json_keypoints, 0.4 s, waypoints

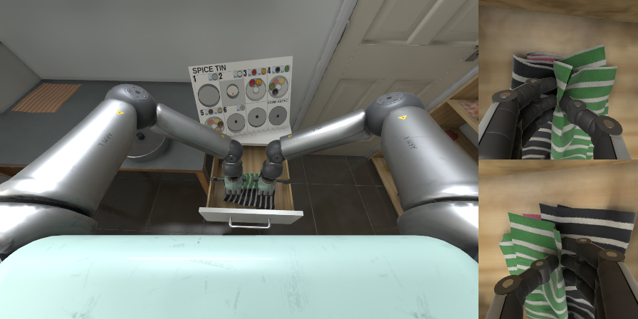R 417 -119 640, 8 0 -100, -100 3 -8, 0, tips 0 -8 144, 23 12 146, 0 9 146, -23 11 146. L 420 24 640, 6 0 -100, 100 -3 6, 0, tips 0 10 145, 23 -11 146, 0 -8 145, -23 -11 147. Base. Head 0 58. Camera 124 -1 1374, 53 0 -85, 0 -100 0
{"right": {"points": [407.3, -118.5, 759.6, 427.2, -118.9, 640.8, 407.3, -118.3, 639.1], "thumb": [0.0, -8.1, 143.8], "index": [23.0, 11.6, 146.4], "middle": [0.0, 9.4, 145.6], "ring": [-23.0, 11.0, 146.4]}, "left": {"points": [412.5, 23.8, 759.7, 429.7, 23.5, 640.5, 409.7, 24.2, 639.3], "thumb": [0.0, 9.6, 144.8], "index": [23.0, -11.2, 146.3], "middle": [0.0, -8.0, 145.0], "ring": [-23.0, -11.4, 146.5]}, "base": [0.0, 0.0, 0.000], "head": [0.000, 1.012]}

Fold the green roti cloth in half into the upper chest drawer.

{"right": {"points": [401.0, -118.1, 754.3, 421.1, -118.5, 635.6, 401.2, -117.9, 633.9], "thumb": [0.0, -5.7, 143.0], "index": [23.0, 11.4, 146.3], "middle": [0.0, 2.3, 142.7], "ring": [-23.0, 11.4, 146.7]}, "left": {"points": [406.3, 24.1, 755.4, 423.6, 23.9, 636.3, 403.6, 24.5, 635.0], "thumb": [0.0, 6.7, 143.4], "index": [23.0, -10.7, 146.9], "middle": [0.0, -3.4, 143.1], "ring": [-23.0, -11.5, 146.6]}, "head": [0.002, 1.012]}
